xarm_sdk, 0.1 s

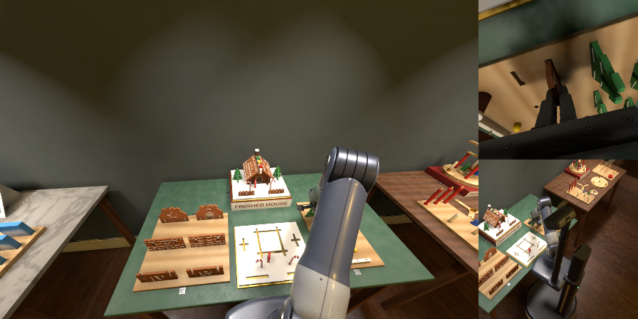R 447 -319 51, 0 -35 -94, 100 -2 0, 8. Base. Camera 29 143 782, 81 -9 -59, -11 -99 0
arm.set_servo_cartesian([446.8, -319.1, 50.7, 179.7, 20.3, 88.6])
arm.set_gripper_position(59)
base.move(0.0, 0.0, 0.0)

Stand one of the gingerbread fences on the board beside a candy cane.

arm.set_servo_cartesian([440.2, -304.7, 84.2, 179.8, 20.0, 88.5])
arm.set_gripper_position(51)
